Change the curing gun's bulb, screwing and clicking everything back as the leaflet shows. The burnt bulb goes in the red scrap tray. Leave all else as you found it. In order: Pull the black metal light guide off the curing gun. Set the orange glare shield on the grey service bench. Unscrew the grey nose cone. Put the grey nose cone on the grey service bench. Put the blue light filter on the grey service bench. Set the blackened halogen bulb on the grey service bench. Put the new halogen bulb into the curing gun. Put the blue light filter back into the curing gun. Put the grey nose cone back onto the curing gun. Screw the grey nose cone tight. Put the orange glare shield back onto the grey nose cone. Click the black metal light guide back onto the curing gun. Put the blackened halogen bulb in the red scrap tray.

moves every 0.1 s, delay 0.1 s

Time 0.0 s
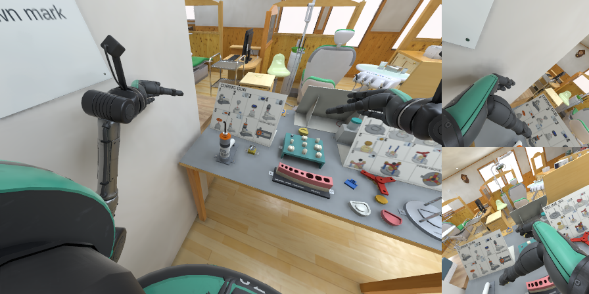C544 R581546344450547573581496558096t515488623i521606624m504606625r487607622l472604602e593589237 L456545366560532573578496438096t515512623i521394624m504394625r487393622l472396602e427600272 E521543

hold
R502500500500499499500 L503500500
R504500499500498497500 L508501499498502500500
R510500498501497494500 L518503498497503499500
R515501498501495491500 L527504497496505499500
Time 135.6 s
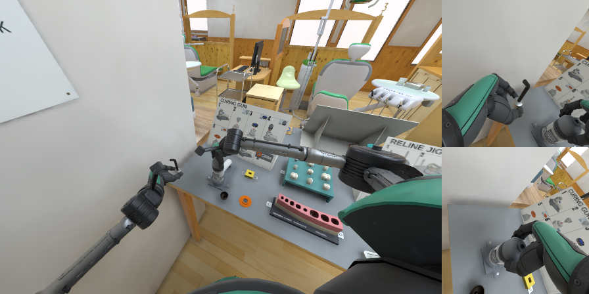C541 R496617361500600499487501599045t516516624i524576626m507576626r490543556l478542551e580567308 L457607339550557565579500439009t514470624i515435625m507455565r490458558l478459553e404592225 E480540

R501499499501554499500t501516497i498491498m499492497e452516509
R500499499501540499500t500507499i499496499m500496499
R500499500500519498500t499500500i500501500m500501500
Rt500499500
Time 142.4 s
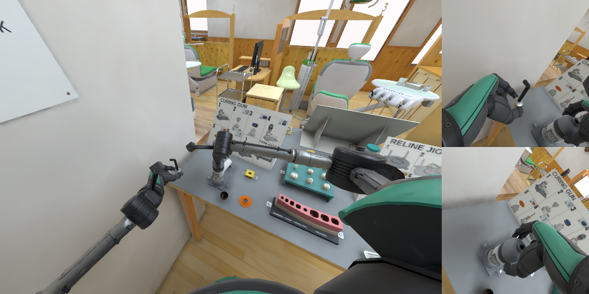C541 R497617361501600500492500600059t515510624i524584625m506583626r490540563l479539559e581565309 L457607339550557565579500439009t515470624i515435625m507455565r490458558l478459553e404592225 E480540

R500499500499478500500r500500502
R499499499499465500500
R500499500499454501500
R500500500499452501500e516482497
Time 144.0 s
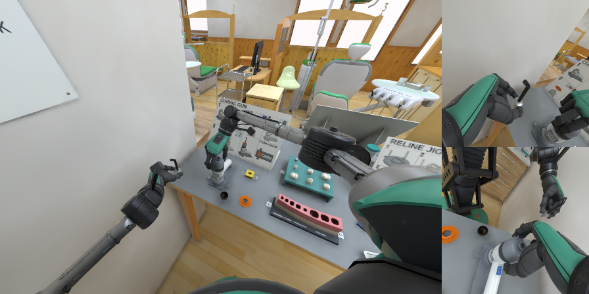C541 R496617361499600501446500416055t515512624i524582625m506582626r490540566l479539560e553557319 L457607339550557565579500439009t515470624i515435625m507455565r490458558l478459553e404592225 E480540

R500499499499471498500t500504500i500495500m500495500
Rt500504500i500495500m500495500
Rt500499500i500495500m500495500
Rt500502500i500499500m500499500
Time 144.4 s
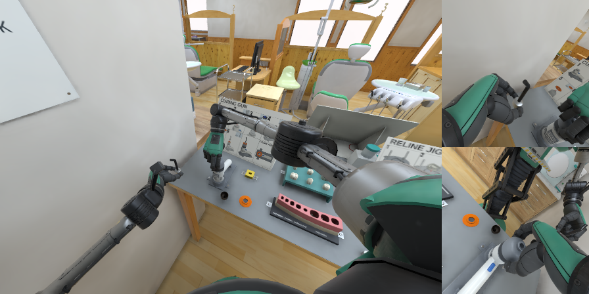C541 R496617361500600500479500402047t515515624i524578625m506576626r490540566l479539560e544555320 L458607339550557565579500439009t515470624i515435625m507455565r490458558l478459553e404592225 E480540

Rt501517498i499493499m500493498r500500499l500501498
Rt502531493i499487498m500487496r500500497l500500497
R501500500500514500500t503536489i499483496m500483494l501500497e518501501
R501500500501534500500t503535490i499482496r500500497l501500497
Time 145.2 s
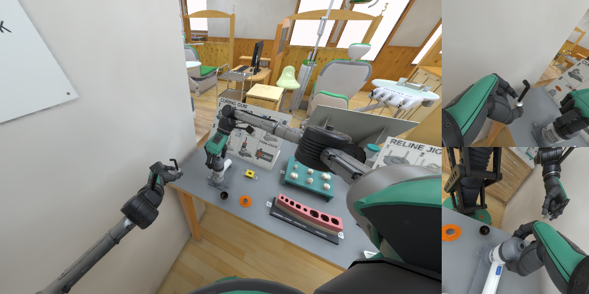C541 R496617361501600500422501437043t513517624i524576625m506575625r491540561l479539555e569558317 L457607339550557565579500439009t515470624i515435625m507455565r490458558l478459553e404592225 E480540

R501500500501553501500t506536489r500501497l500501498
R502500500500553501500e543492483
R502500499500551501500
R501500499501547500500r499501498l500501498
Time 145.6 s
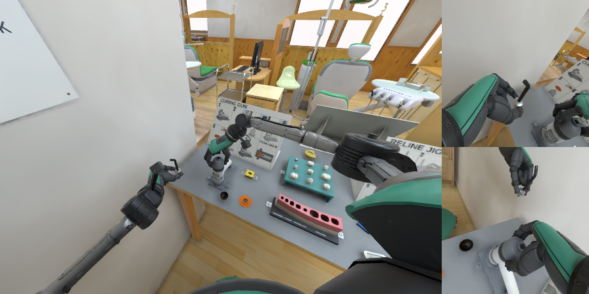C541 R496617362501600500400501507043t515517624i524576626m506575625r490541558l479540553e586556310 L457607339550557565579500439009t515470624i515435625m507455565r490458558l478459553e404592225 E480540

R501500499501545500500
R501500499501544500500e508504493
R501500499500544500500r500502499l500501499
R500500499500547500500
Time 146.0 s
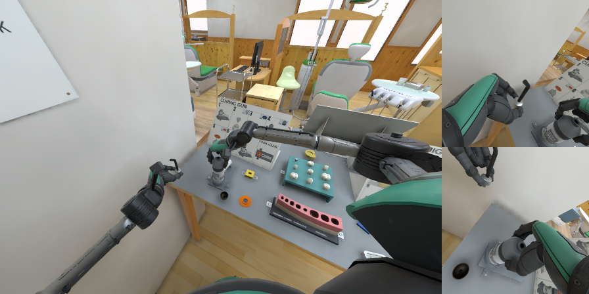C541 R496617361501600500424501564043t515517624i524577626m506575625r490542556l478541551e590557307 L457607339550557565579500439009t515470624i515435625m507455565r490458558l478459553e404592225 E480540

R500500500501551500500
R500500500501553500500
R500500500501552500500
R500500500501539499500e472512509
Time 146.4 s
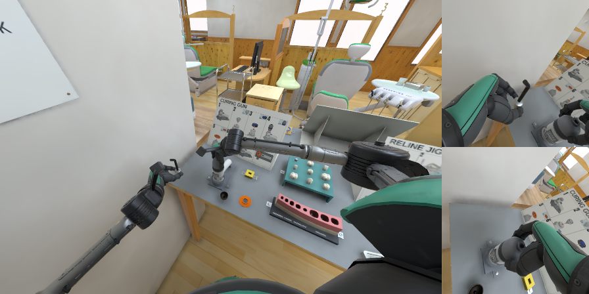C541 R497617361500600499475501597043t515517625i524576626m506575625r490543556l478542551e584562309 L457607339550557565579500439009t515470624i515435625m507455565r490458558l478459553e404592225 E480540

R501500501501523499500
R501500501500514499500
R502500501500512499500t510537489
R502500501500510499500
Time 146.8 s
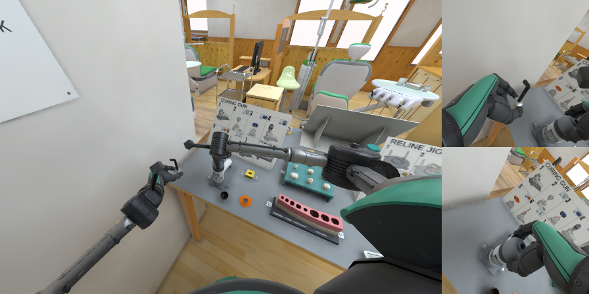C541 R497617361500600500516500599043t511517624i525575626m506575626r490543556l478542551e575566311 L457607339550557565579500439009t515470624i515435625m507455565r490458558l478459553e404592225 E480540

R502500501500507499500
R500500500500500500500
Rt511537488
hold
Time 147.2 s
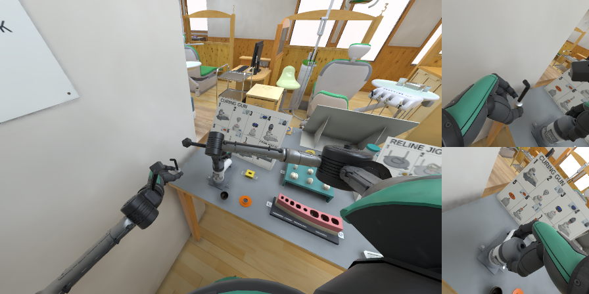C541 R497617361500600500520500598043t512517624i525575626m506575626r490543556l478542551e575566311 L457607339550557565579500439009t515470624i515435625m507455565r490458558l478459553e404592225 E480540

Rt512537488
hold
hold
R500500500500504500500
R500499500500508500500
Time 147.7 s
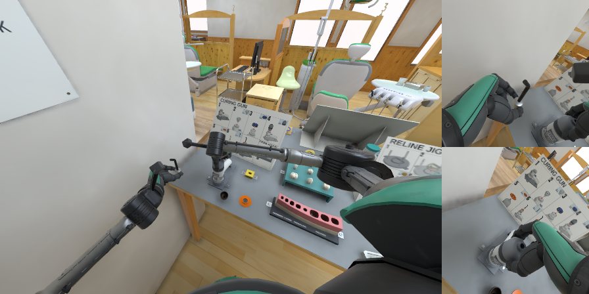C541 R496617361500600500521500598043t513517624i525575626m507575626r490543556l478542551e574566311 L457607339550557565579500439009t515470624i515435625m507455565r490458558l478459553e404592225 E480540

R500499500500510500500t513537488i496481495
R500499500500511500500
R500499500500510500500
R500500500500500500500t516537488
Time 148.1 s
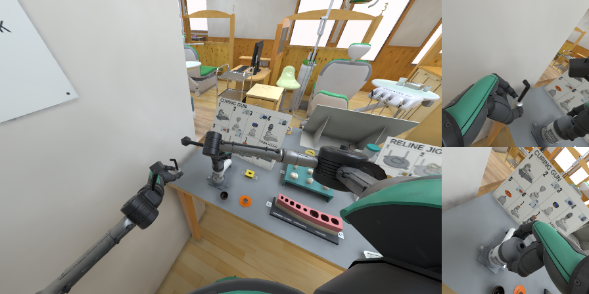C541 R497617361500600500532500595043t511517624i525575626m506574626r490543556l478542551e571568312 L457607339550557565579500439009t515470624i515435625m507455565r490458558l478459553e404592225 E480540

hold
hold
hold
Rt516538488i496480495
Rt515536489i497481495m500484494
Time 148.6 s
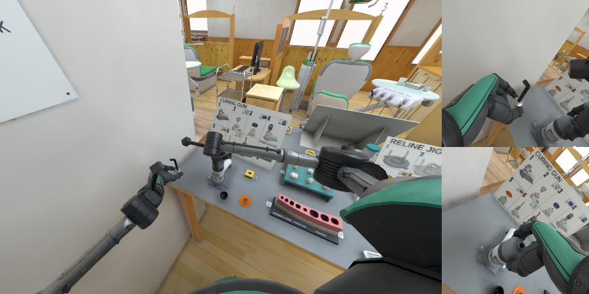C541 R497617361500600500528500596043t512517624i525576625m506574625r490543556l478542551e572567311 L457607339550557565579500439009t515470624i515435625m507455565r490458558l478459553e404592225 E480540

Rt508518497i498491498m500492498
Rt500499500i501500500m500499500
R499499500i500501500m500501500
Rt501499500i500502500m500502500
Rt501499500i499502500m500502500
Rt501497500i499503500m500503500
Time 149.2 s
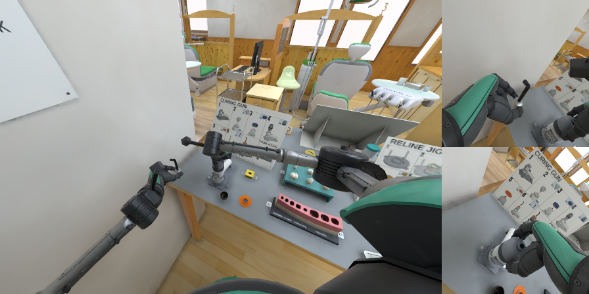C541 R496617361500600500529500596048t511514624i525578625m506577626r490543556l478542551e572568311 L457607339550557565579500439009t515470624i515435625m507455565r490458558l478459553e404592225 E480540

Rt503492500i499508500m500509500r500499502l500499501
Rt503494500i500506500r500498506l501498505
Rt502497500i500503500m500504500r500498504l500498504
Rt501501500r500498507l501498506
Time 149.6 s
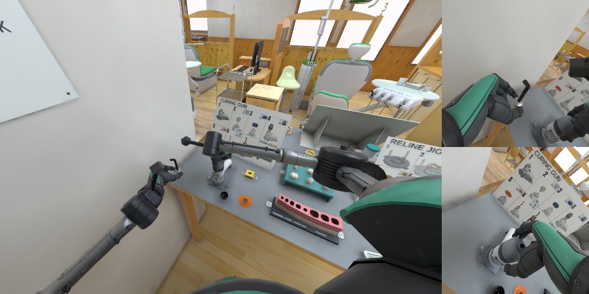C541 R496617361500600500529500596062t514508624i524584625m506585626r490541560l478540554e572568311 L457607339550557565579500439009t515470624i515435625m507455565r490458558l478459553e404592225 E480540

hold
Rr500499505l501500504
Rr500500502l500500502
Rr500500502
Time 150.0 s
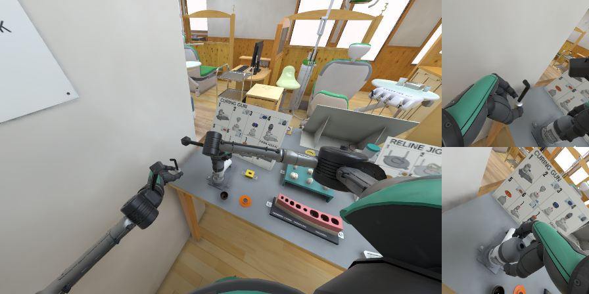C541 R496617361500600500529500596059t514509624i524584626m506584626r490540566l478539559e572568311 L457607339550557565579500439009t515470624i515435625m507455565r490458558l478459553e404592225 E480540

Rm501501500r500500501l500500501
R500498500t500498500i500503500m501503500
R500496500500499500500
R500490500500497500500
R500483500500495500500
R501475499500492500500
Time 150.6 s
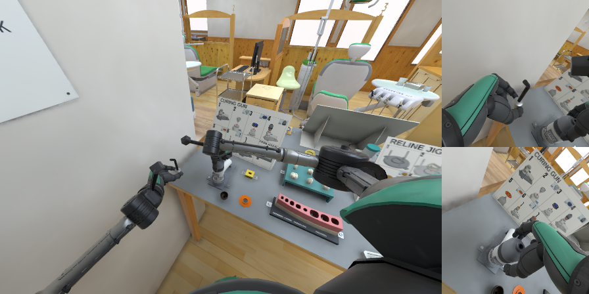C541 R496614361500600500527500596064t514508624i524587626m507587626r490540566l478539560e573566312 L457607339550557565579500439009t515470624i515435625m507455565r490458558l478459553e404592225 E480540

R501470498500489500500
R504469496500487500500 Lt502494499
R509472493500486500500
R515483487500486500500
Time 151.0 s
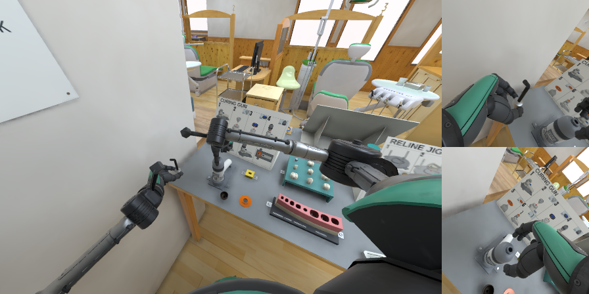C541 R498603360500600500511500599064t514508624i524587626m507587626r490540566l478539560e579561311 L457607339550557565579500439009t515470624i515435625m507455565r490458558l478459553e404592225 E480540

R521493482500486500500e534486487
R524507479499486500500
R526518478499486500500
R525530478499486500500
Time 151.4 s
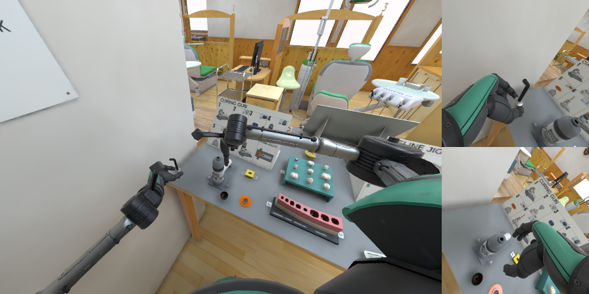C541 R506601353500600500491500600064t514508624i524587626m507587626r490540566l478539560e594556304 L457607339550557565579500439009t516470625i515435625m507455565r490458558l478459553e404592225 E480540

R524537480500486500500
R523541481500485500500
R524543481499485500500
R523543481499486500500 Lt499494498
